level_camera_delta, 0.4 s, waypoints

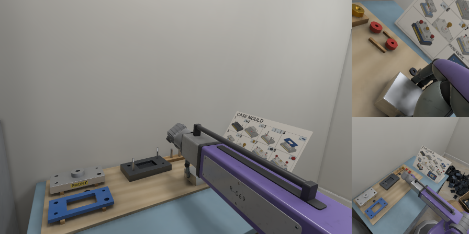R 102 430 780, 0 100 0, 84 0 54, 51, tips 15 14 122, 20 80 123, 3 80 123, -13 80 119, -28 80 107. Base. Camera 473, 1 23 97, 100 -4 0

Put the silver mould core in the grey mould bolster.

R500495501500500500486t504542485i500473495m500486497r500494499l500495501 B500500500
